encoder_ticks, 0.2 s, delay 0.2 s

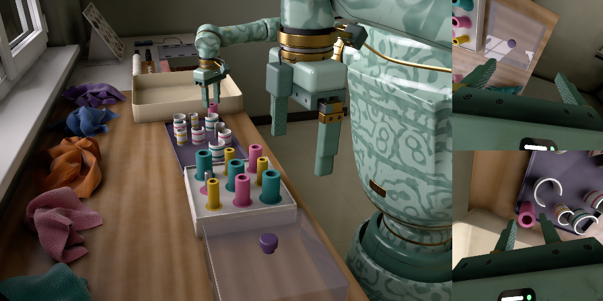R joints 118 95 -103 102 -127 108 -149, 408 -554 76, -1 -1 -100, 86 51 -1, 43. L joints 141 41 -99 91 163 -130 98, 528 228 309, 0 0 -100, 0 100 0, 110. Torso joints 182. Base. Camera 774 638 552, -29 -83 -47, -94 34 -2
3389,3133,874,3206,607,3282,353,43,3648,2519,919,3082,3904,570,3158,110,182,0,0,2048

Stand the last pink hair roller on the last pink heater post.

3376,3132,860,3206,620,3245,373,43,3648,2519,919,3082,3904,570,3158,110,182,0,0,2048
